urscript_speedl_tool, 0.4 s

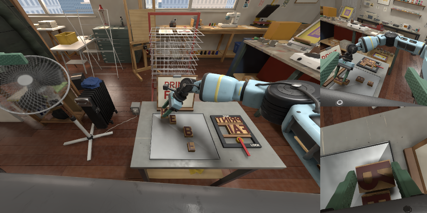R 25 461 423, -54 84 0, -1 0 100, 58. L -277 87 168, 95 7 30, 30 1 -95, 110. Base. Camera 543, 0 71 71, 100 0 0

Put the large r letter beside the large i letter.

speedl(in_tool([-0.061, -0.020, -0.054, -0.39, -0.01, 0.62]), a=5) # right
rq_move(141) # right
speedl(in_tool([0.000, 0.000, 0.000, 0.00, 0.00, 0.00]), a=5) # left
rq_move(0) # left
set_base([0.000, 0.000, 0.000])
